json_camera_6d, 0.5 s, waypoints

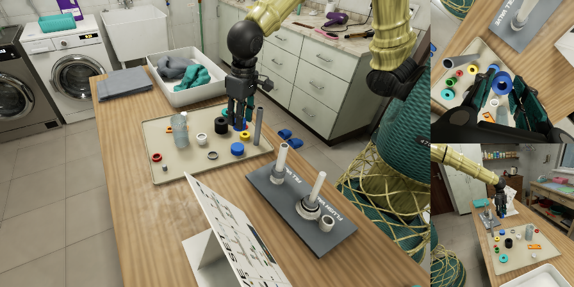R 76 -78 716, 2 74 68, -64 53 -56, 38. Camera 612, -3 -74 -67
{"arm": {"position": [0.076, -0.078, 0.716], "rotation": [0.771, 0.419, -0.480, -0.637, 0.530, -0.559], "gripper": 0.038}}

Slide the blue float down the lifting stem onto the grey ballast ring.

{"arm": {"position": [0.198, -0.016, 0.569], "rotation": [0.771, 0.414, -0.484, -0.636, 0.532, -0.559], "gripper": 0.028}}
